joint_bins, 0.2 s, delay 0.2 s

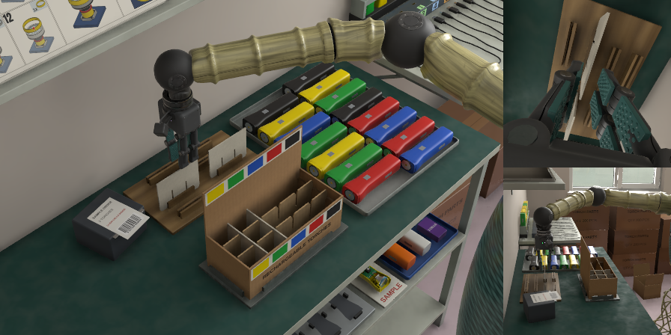R joints 97 4 80 63 -79 -85 -35, 869 169 941, 0 0 -100, 100 5 0, 22. Torso joints 605. Base. Camera -190 893 2108, 54 -48 -69, -66 -75 -1

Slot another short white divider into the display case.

126 128 125 128 127 132 128 50 128 128 128 128
